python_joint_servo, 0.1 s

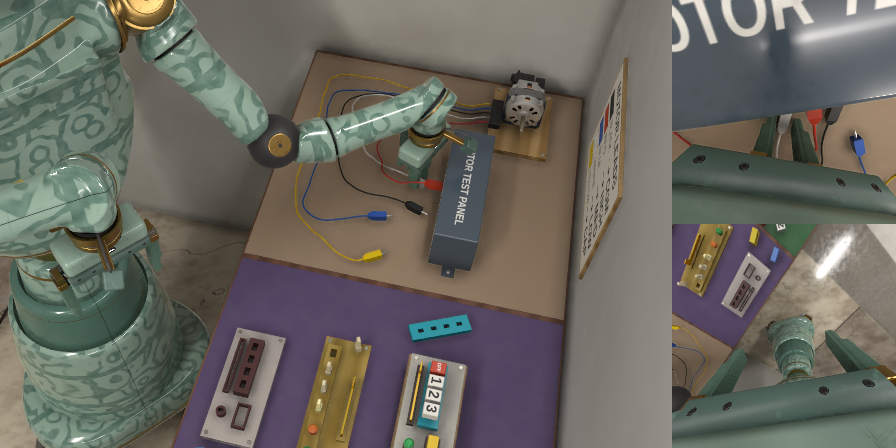R joints 115 16 -97 100 -104 103 -129, 411 -15 1119, 0 0 -100, 0 -100 0, 110. L joints 48 14 76 69 104 115 82, 349 623 820, 0 0 -100, 28 -96 0, 22. Torso joints 364. Base. Camera 1050 -156 2086, -45 37 -81, 61 79 2
right.servo_j([2.006, 0.272, -1.687, 1.752, -1.820, 1.802, -2.257])
right.gripper.move(0.110)
left.servo_j([0.846, 0.252, 1.328, 1.213, 1.807, 2.011, 1.433])
left.gripper.move(0.022)
torso.move(0.364)
base.move(0.000, 0.000, 0.000)

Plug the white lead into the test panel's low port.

right.servo_j([2.006, 0.271, -1.687, 1.750, -1.820, 1.802, -2.258])
left.servo_j([0.839, 0.255, 1.337, 1.186, 1.834, 1.972, 1.463])
